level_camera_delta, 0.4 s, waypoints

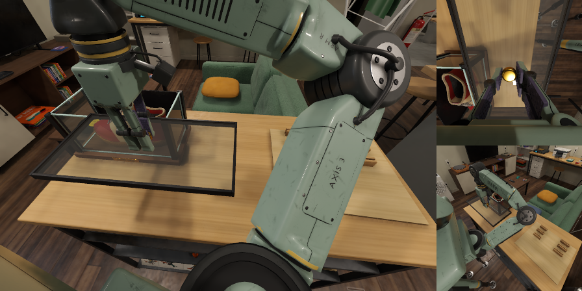R -145 232 244, 0 100 0, -10 0 -99, 26. Base. Head 21 47. Camera 467, 0 73 69, 100 0 0

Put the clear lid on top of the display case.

R412499619500500500474 B500500500
